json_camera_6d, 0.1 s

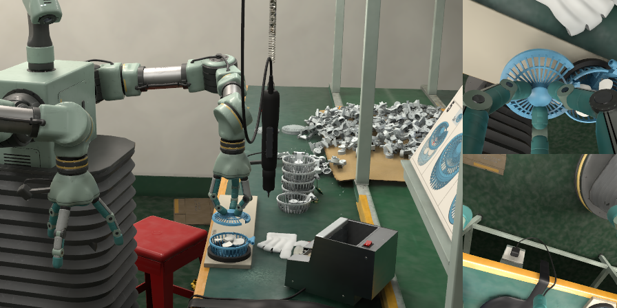R -301 174 1498, -1 95 30, 23 -29 93, 142, tips 0 -82 147, 71 41 147, -71 41 147. L 1 135 1898, -1 95 30, 75 21 -63, 21, tips 0 18 146, 16 -10 146, -17 -10 146. Base. Camera 786, 1 -95 -30
{"right": {"position": [-0.301, 0.174, 1.498], "rotation": [-0.972, -0.081, 0.220, 0.234, -0.289, 0.928], "gripper": 0.142, "thumb": [0.000, -0.082, 0.147], "index": [0.071, 0.041, 0.147], "middle": [-0.071, 0.041, 0.147]}, "left": {"position": [0.001, 0.135, 1.898], "rotation": [0.661, -0.216, 0.719, 0.751, 0.207, -0.628], "gripper": 0.021, "thumb": [0.000, 0.018, 0.146], "index": [0.016, -0.010, 0.146], "middle": [-0.017, -0.010, 0.146]}, "base": [0.000, 0.000, 0.000]}

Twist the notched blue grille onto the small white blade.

{"right": {"position": [-0.301, 0.174, 1.498], "rotation": [-0.972, -0.081, 0.220, 0.234, -0.289, 0.928], "gripper": 0.142, "thumb": [0.000, -0.082, 0.147], "index": [0.071, 0.041, 0.147], "middle": [-0.071, 0.041, 0.147]}, "left": {"position": [-0.001, 0.148, 1.855], "rotation": [0.348, -0.273, 0.897, 0.938, 0.109, -0.330], "gripper": 0.007, "thumb": [0.000, 0.013, 0.145], "index": [0.009, -0.005, 0.143], "middle": [-0.010, -0.006, 0.143]}, "base": [0.000, 0.000, 0.000]}
